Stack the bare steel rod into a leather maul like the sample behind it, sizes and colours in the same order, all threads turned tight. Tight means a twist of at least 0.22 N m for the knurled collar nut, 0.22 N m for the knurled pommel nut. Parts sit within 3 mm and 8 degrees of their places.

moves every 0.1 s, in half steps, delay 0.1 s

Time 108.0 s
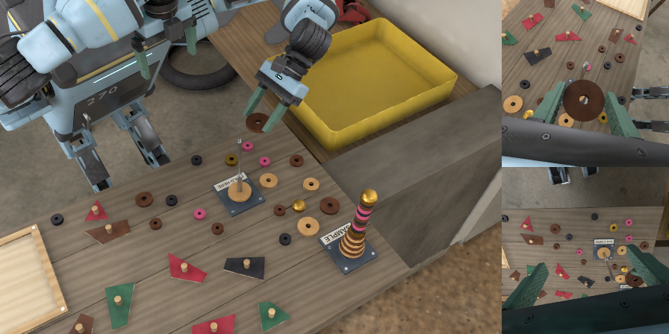C552 R462670448500600500574500567110e403642408 L506700433447571454434500575055e534667536

L489498488
L497498497
hold
L500500500
L495502497
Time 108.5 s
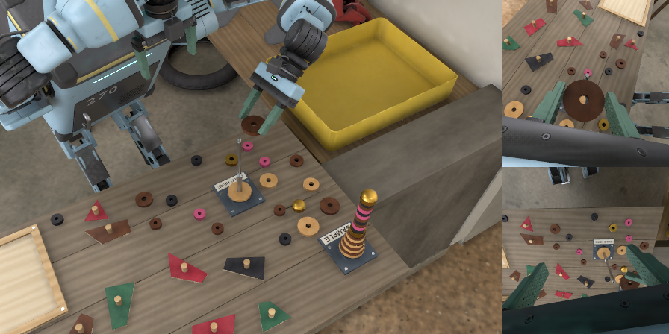C552 R462670449500600500574500567110e403642408 L505699432447571453433500575055e534666535

L479502481500498500500
L460502463e497504462
L460502463e499512461
L473504474e499510471
L489508488
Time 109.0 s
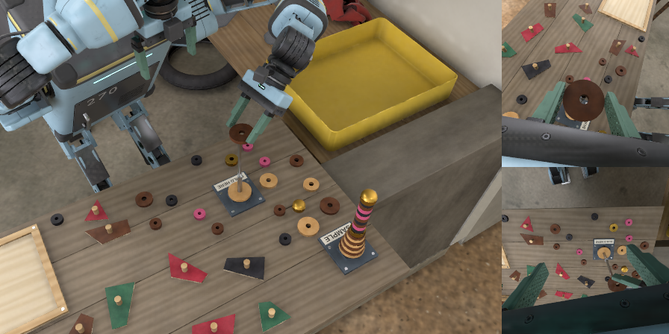C552 R462670448500600500574500567110e403642408 L497700424448571453433500574055e533667528

L497518497
L500532500497500503500
L500544502494500508500
L503562503489500513500
L501574504484500518500
